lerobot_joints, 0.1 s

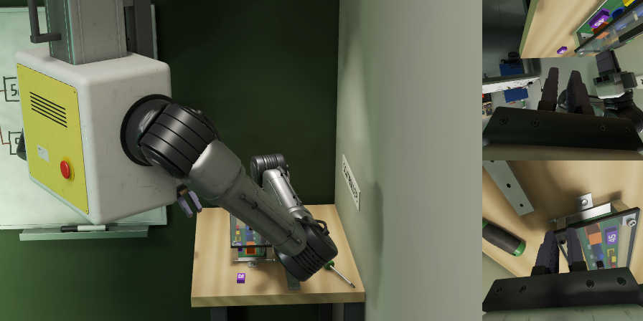R joints 42 10 -65 94 42 -102 22, 443 18 68, 0 0 -100, -71 71 0, 15. L joints 9 57 -40 132 70 -54 -63, 324 166 123, 10 -69 -72, 91 -23 35, 15. Torso joints 456. Base. Camera -624 -1296 884, 56 75 -34, 80 -61 -2
{"right_j1.pos": 41.6, "right_j2.pos": 10.1, "right_j3.pos": -64.9, "right_j4.pos": 94.0, "right_j5.pos": 42.1, "right_j6.pos": -102.1, "right_j7.pos": 22.2, "right_grip.pos": 16, "left_j1.pos": 9.3, "left_j2.pos": 57.3, "left_j3.pos": -39.8, "left_j4.pos": 131.7, "left_j5.pos": 70.3, "left_j6.pos": -54.3, "left_j7.pos": -63.3, "left_grip.pos": 16, "t1.pos": 456.1, "forward.pos": 0.0, "left.pos": 0.0, "turn_left.pos": 0.0}

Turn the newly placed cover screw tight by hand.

{"right_j1.pos": 45.8, "right_j2.pos": 11.8, "right_j3.pos": -70.4, "right_j4.pos": 93.9, "right_j5.pos": 47.0, "right_j6.pos": -98.5, "right_j7.pos": -1.4, "right_grip.pos": 16, "left_j1.pos": 9.4, "left_j2.pos": 57.3, "left_j3.pos": -39.7, "left_j4.pos": 131.7, "left_j5.pos": 70.3, "left_j6.pos": -54.3, "left_j7.pos": -63.3, "left_grip.pos": 16, "t1.pos": 456.1, "forward.pos": -0.1, "left.pos": 0.0, "turn_left.pos": 0.0}
